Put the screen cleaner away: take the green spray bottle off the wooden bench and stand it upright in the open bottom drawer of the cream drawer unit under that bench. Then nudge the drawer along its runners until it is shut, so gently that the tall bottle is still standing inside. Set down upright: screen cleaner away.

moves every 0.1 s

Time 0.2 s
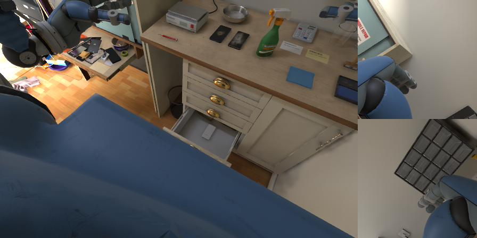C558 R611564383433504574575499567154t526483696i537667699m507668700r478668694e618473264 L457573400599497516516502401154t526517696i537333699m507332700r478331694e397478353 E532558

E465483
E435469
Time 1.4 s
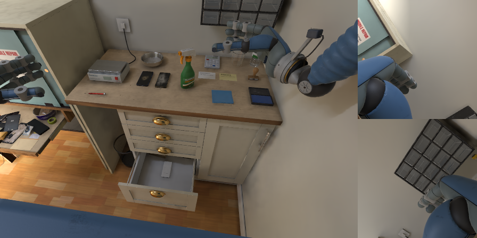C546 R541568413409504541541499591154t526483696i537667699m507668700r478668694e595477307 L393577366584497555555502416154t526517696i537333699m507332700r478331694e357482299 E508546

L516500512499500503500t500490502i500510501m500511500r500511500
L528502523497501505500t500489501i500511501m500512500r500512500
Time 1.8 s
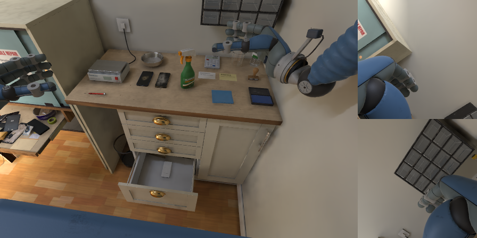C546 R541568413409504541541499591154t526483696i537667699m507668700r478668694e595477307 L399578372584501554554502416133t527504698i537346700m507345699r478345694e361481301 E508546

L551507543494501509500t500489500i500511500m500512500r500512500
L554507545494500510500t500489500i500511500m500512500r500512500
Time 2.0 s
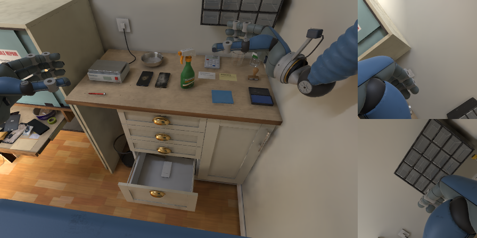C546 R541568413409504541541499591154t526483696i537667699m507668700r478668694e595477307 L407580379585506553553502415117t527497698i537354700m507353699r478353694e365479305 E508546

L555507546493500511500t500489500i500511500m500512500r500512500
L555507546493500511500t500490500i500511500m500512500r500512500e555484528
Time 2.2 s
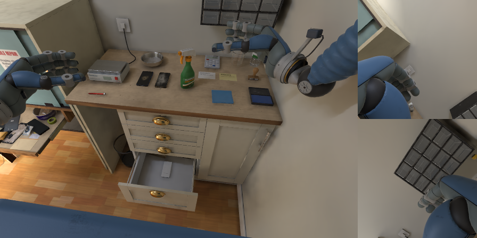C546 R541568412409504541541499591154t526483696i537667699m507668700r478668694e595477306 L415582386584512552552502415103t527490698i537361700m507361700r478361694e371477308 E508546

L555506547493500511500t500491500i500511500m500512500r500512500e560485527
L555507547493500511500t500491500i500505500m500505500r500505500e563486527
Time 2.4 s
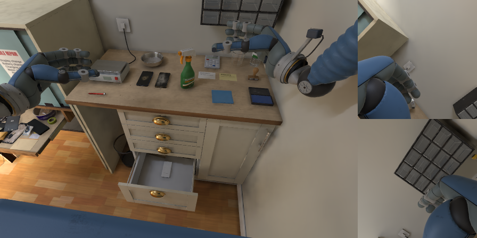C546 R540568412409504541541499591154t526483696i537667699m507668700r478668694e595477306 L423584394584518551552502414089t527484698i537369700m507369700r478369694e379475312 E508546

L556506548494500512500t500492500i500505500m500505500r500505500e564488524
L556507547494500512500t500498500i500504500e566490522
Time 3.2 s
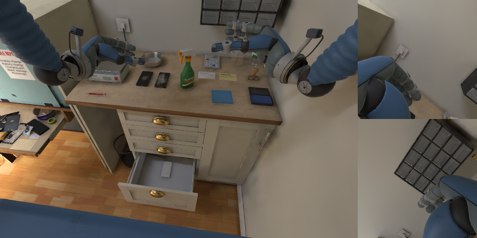C546 R540568412409504541541499591154t526483696i537667699m507668700r478668694e594476306 L457591425579542544548501412074t527475698i537375700m507375700r478373694e417470323 E508546

L556506548494499511500
L556506548495499511500e567513511
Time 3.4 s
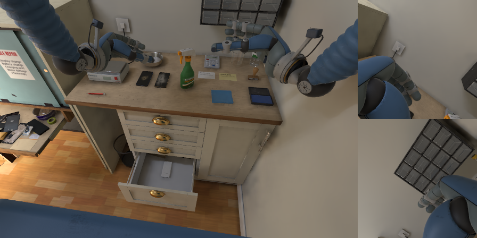C546 R540568412409504541541499591154t526483696i537667699m507668700r478668694e594476306 L465593432577548542548500412075t527476698i537375700m507375700r478373694e425471324 E508546

L556506548495500511500e565517511
L556507548495500511500
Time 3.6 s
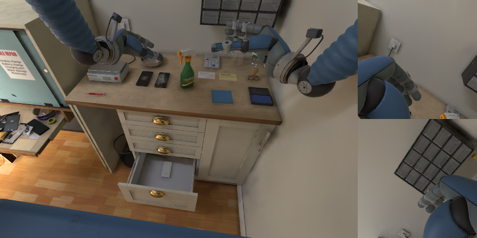C546 R540568412409504541541499591154t526483696i537667699m507668700r478668694e594476306 L472594438575552541548500412075t527476698i537375700m507375700r478373694e434472325 E508546

L555506547495499511500
L551505544496499510500
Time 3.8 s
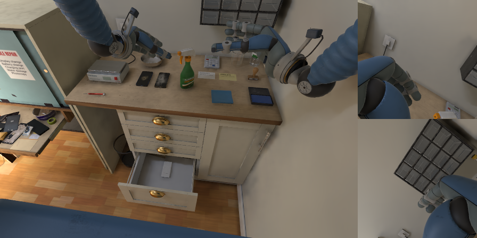C546 R540568412409504541541499591154t526483696i537667699m507668700r478668694e594476306 L482597448572559537546499411075t527476698i537375700m507375700r478373694e441475327 E508546

L545504538497499509500
L535502530498499508500
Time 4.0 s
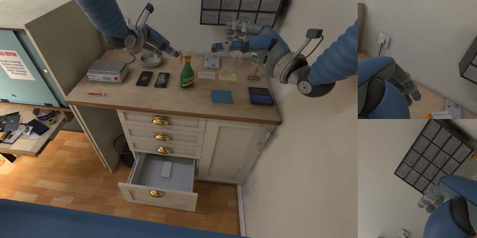C546 R540568412409504541541499591154t526483696i537667699m507668700r478668694e593476305 L490598454569563535546499411075t527476698i537375700m507375700r478373694e447478328 E508546

L525501521
L514499512500499504500
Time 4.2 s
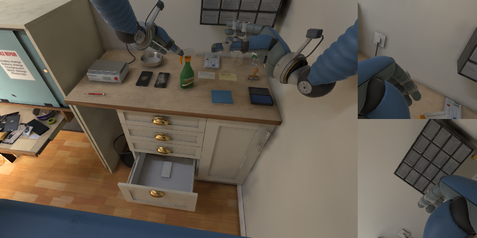C546 R540568412409504541541499591154t526483696i537667699m507668700r478668694e593476305 L495599459567566534546499411075t527476698i537375700m507375700r478373694e451481328 E508546

hold
L501498501501499501500
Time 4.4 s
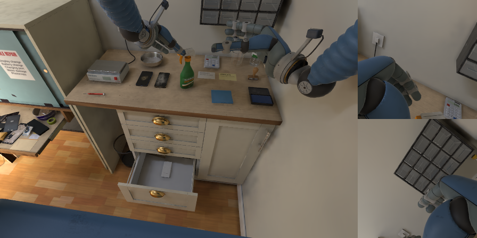C546 R540568412409504541541499591154t526483696i537667699m507668700r478668694e593476305 L496599460566567534546499411075t527476698i537375700m507375700r478373694e453481328 E508546

L499498500
hold
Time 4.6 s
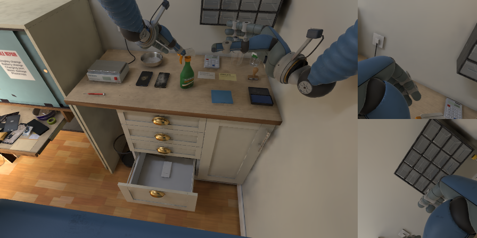C546 R540568412409504541541499591154t526483696i537667699m507668700r478668694e594476305 L496599460566567534547500412075t527476698i537375700m507375700r478373694e454482328 E508546

hold
hold
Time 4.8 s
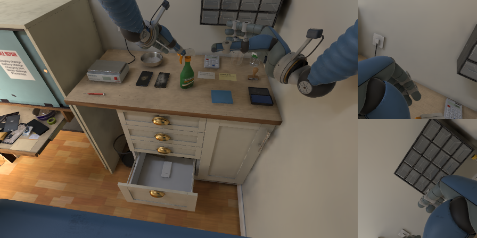C546 R540568412409504541541499591154t526483696i537667699m507668700r478668694e594476305 L496599460566567535547500412075t527476698i537375700m507375700r478373694e454482328 E508546

L499498498
L499497497
L499496497
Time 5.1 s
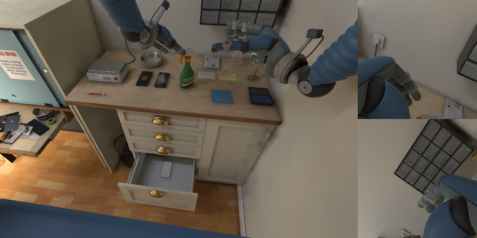C546 R540568412409504541541499591154t526483696i537667699m507668700r478668694e594476305 L496599460566567535547500412075t527476698i537375700m507375700r478373694e454482328 E508546

hold
hold
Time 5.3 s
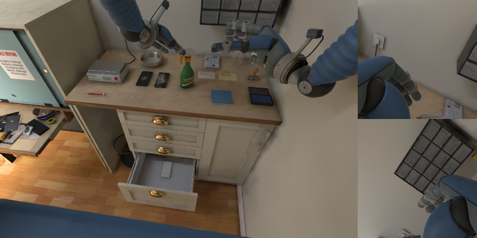C546 R540568412409504541541499591154t526483696i537667699m507668700r478668694e594476305 L496599460566567535547500412075t527476698i537375700m507375700r478373694e454481328 E508546

hold
L505502502t500496500i500503500m500503500r500503500
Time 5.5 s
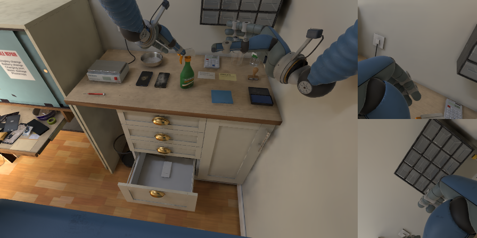C546 R540568412409504541541499591154t526483696i537667699m507668700r478668694e594476306 L496599460566567535547500412075t527476698i537375700m507375700r478373694e454481328 E508546

L512507505500499500500t500493499i500504499m500502499r500504500
L521513509500498500500t500497500i500503500m500503500r500503500
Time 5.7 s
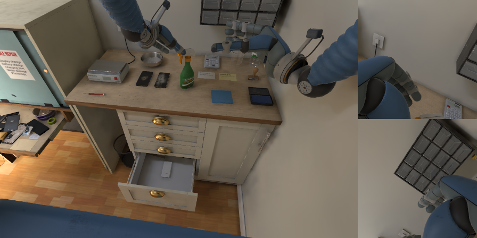C546 R540568412409504541541499591154t526483696i537667699m507668700r478668694e594476306 L497600461566567535547500412069t527472698i537378700m507377699r478376694e455482329 E508546

L526517512t500492499i500505500m500503500
L529519513501497500500t499501500i500500501m500501500
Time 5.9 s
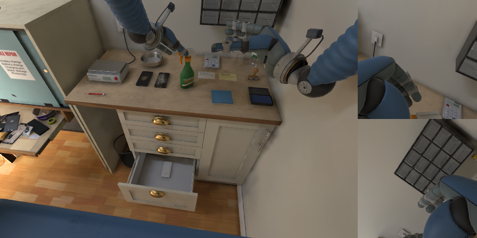C546 R540568412409504541541499591154t526483696i537667699m507668700r478668694e594476306 L501602463565567535548499412065t527470698i537379700m507378699r478377694e459486330 E508546

L529518513i500499500
L524515510501497500500m500499500
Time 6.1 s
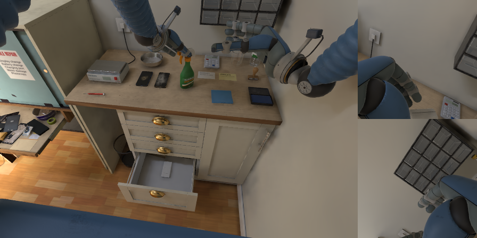C546 R540568412409504541541499591154t526483696i537667699m507668700r478668694e593476305 L506606465565567536549499413065t526470698i537379700m507379699r478377694e463490331 E508546

L519511508t500502500
L512506504
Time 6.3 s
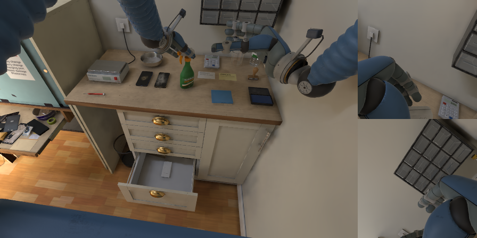C546 R540568412409504541541499591154t526483696i537667699m507668700r478668694e593476305 L509608467565567536549500413067t526471698i537379700m507378699r478377694e467494331 E508546

hold
hold
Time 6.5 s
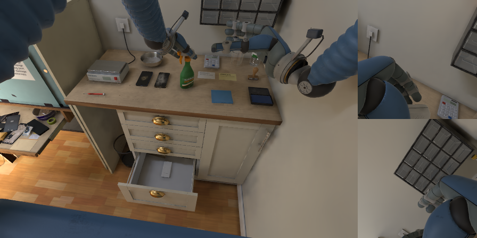C546 R540568411409504541541499591154t526483696i537667699m507668700r478668694e593476305 L511609468564567537550500413068t526472698i537379700m507378699r478377694e469495331 E508546

hold
hold
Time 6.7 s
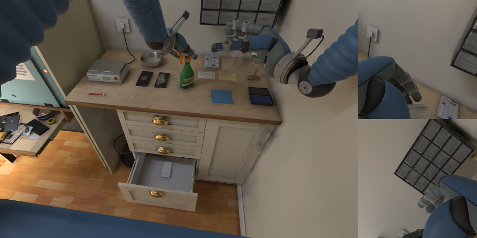C546 R540568412409504541541499591154t526483696i537667699m507668700r478668694e593476305 L511609468564567537550500413068t526472698i537379700m507378699r478377694e470495331 E508546

Lt502483501i501506501m499507502r500507500
Lt501481500i502514498m499513497
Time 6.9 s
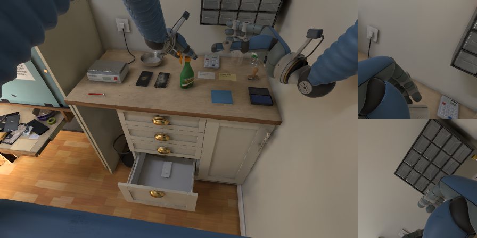C546 R540568412409504541541499591154t526483696i537667699m507668700r478668694e593476305 L511609468564567537550500414062t527468698i537380700m507380700r478379694e470496331 E508546

Lt502480500i502514498m499514496r500505500
Lt503479498i501514497m500513496
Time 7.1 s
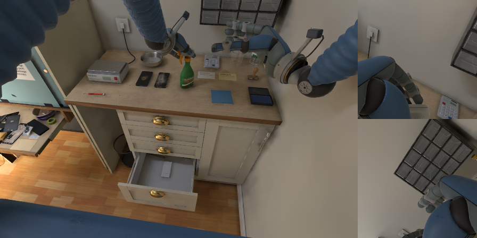C546 R540568412409504541541499591154t526483696i537667699m507668700r478668694e593476305 L511609468564567537550500414037t528454698i539391698m506391697r478383694e470496331 E508546

Lt503479497i500511498m501511497
Lt503479495i499511497m501511497
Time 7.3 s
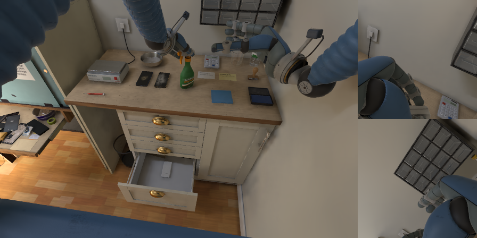C546 R540568412409504541541499591154t526483696i537667699m507668700r478668694e593476305 L511609468564567537550500414022t529444697i539396698m506396696r478383694e470496331 E508546

Lt503476494i499511497m501511496
Lt502474492i499512497m501512495
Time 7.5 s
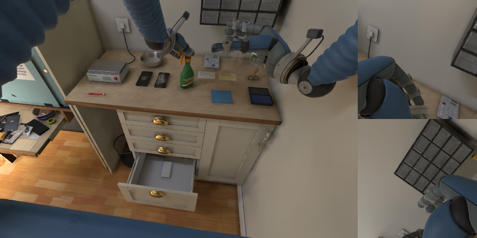C546 R540568412409504541541499591154t526483696i537667699m507668700r478668694e593476305 L511609468564567537550500414018t531441698i539397697m507398695r478383694e470496331 E508546

Lt500474492
Lt498473491
Lt497473491
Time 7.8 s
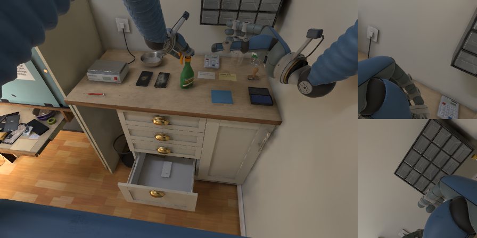C546 R540568412409504541541499591154t526483696i537667699m507668700r478668694e593476305 L511609468564567538550500414017t530440699i539396698m507398696r478383694e470496331 E508546

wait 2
L499488499
L498478497
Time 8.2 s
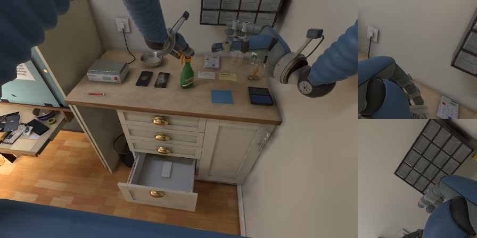C546 R540568412409504541541499591154t526483696i537667699m507668700r478668694e593476305 L511609468564567537550500414017t530440699i539396698m507398696r478383694e470495331 E508546

L491467489500502500500e484481496
L483460478500504500500e473470493
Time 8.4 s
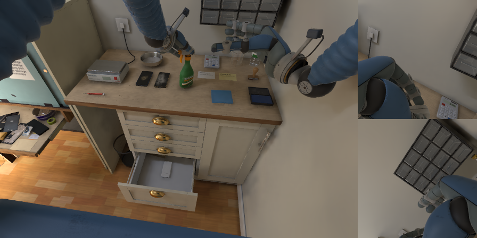C546 R540568411409504541541499591154t526483696i537667699m507668700r478668694e593476305 L510605467564567537550500414018t529440699i539396698m507397696r478384694e469492329 E508546

L472467461500507500500e458464494
L464480448500509500500e445465497
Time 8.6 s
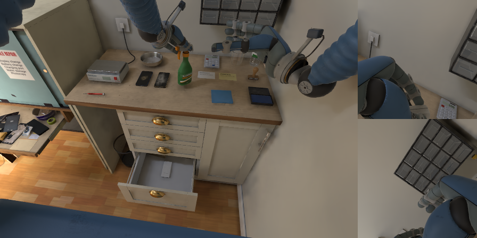C546 R540568411409504541541499591154t526483696i537667699m507668700r478668694e593476305 L507599462565567536548500413018t529440699i539396698m507397696r478384694e466485326 E508546

L459490440500511500500e436468499
L459496437499513499500e430473500
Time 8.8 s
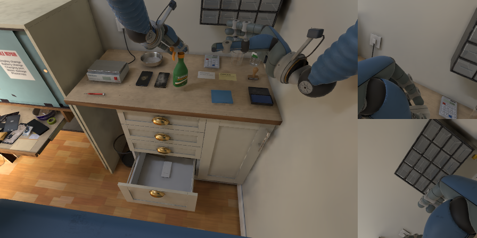C546 R540568411409504541541499591154t526483696i537667699m507668700r478668694e593476305 L500598454566567534545502411017t529440699i538396698m507397696r478384694e459478324 E508546

L459498436499513499500e426476500
L460498435498513499500e423480499
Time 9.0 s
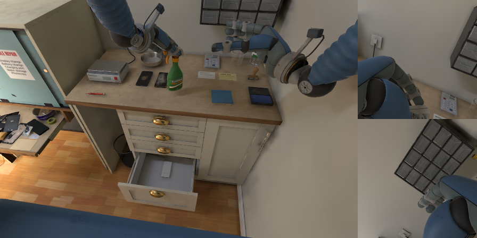C546 R540568412409504541541499591154t526483696i537667699m507668700r478668694e594476305 L494597444568567531539502408018t529440699i538396698m507397696r478384694e451473323 E508546

L460498434498513499500e422483497
L459497435498514499500e422486495
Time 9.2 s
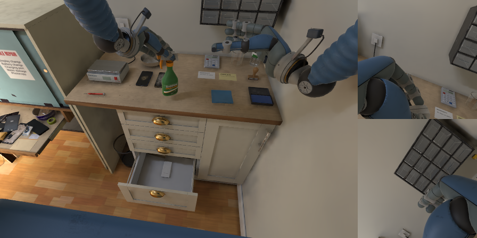C546 R540568412409504541541499591154t526483696i537667699m507668700r478668694e594476305 L487598434569567527534502406018t529440699i538396698m507397696r478384694e441469321 E508546

L459498435498514499500e422489493
L459499435498514499500e422492491
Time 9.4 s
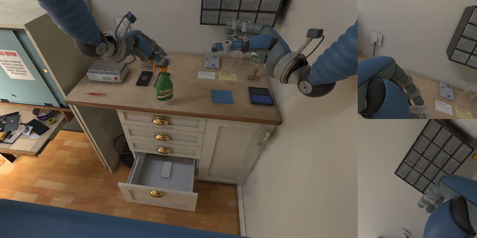C546 R540568412409504541541499591154t526483696i537667699m507668700r478668694e594476306 L481597424571567522528502404017t529440699i538396698m507397696r478384694e431466319 E508546

R500499499 L459503436498513499500e424497491
L460509437498513499500e428504493
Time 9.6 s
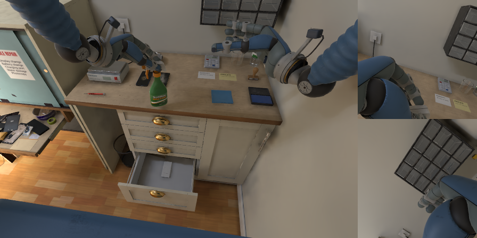C546 R540568412409504541541499591154t526483696i537667699m507668700r478668694e594476306 L474598414572567517522502402017t529440699i538396698m507397696r478384694e421464317 E508546

L464524443498511499500e438516504
L469539451499510499500e450529516
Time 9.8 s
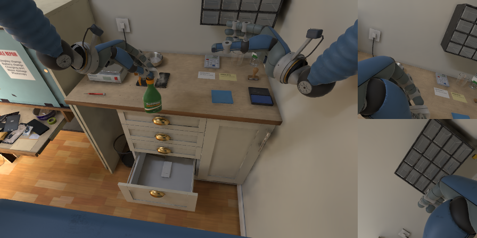C546 R540568412409504541541499591154t526483696i537667699m507668700r478668694e594477306 L468600405573567513516501401017t529440699i538396698m507397696r478384694e412464315 E508546

L478555465499508499500
L486565479
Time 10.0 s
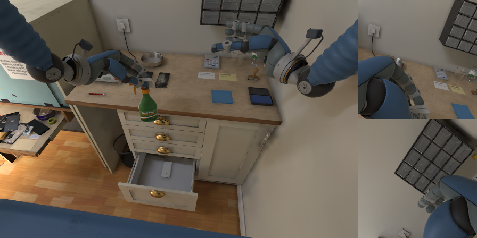C546 R540568412409504541541499591154t526483696i537667699m507668700r478668694e594477306 L464608399574567510512501401017t529440699i538396698m507397696r478384694e406469319 E508546

L494571490
L498574497499502500500
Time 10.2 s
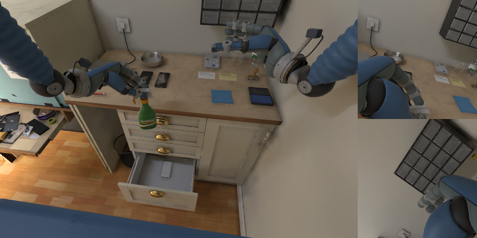C546 R540568412409504541541499591154t526483696i537667699m507668700r478668694e594476306 L463619396574566507510501400018t529440699i538396698m507397696r478384694e403478326 E508546

L500574500e506570546
L500574501
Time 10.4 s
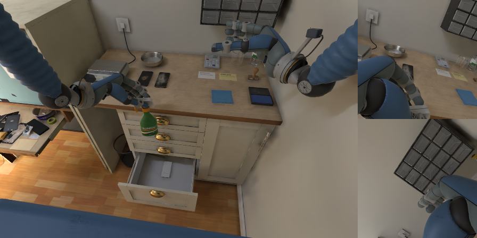C546 R540568412409504541541499591154t526483696i537667699m507668700r478668694e594476306 L462632396575566506508500400018t529440699i538396698m507397696r478384694e402488332 E508546

L501574501
L501573502
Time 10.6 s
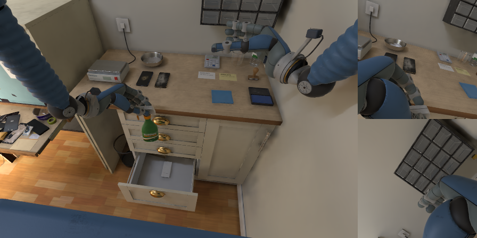C546 R540568412409504541541499591154t526483696i537667699m507668700r478668694e594476306 L462644397575566505508500400018t529440699i538396698m507397696r478384694e403499339 E508546

L500568502
L500560502
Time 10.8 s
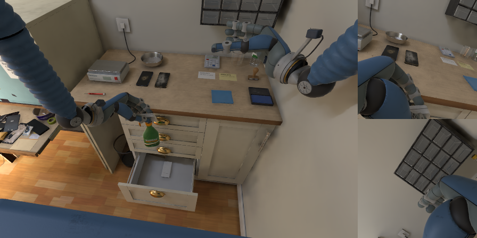C546 R540568412409504541541499591154t526483696i537667699m507668700r478668694e594476306 L463653397575566505507499400018t529440699i538396698m507397696r478384694e403511343 E508546

L500547501e513552516
L501533500e512538511
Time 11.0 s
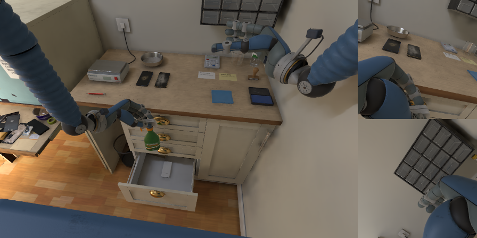C546 R540568412409504541541499591154t526483696i537667699m507668700r478668694e594476305 L462665398575566505507499400018t529440699i538396698m507397696r478384694e404519345 E508546

L501518500e511523507
Le508512504
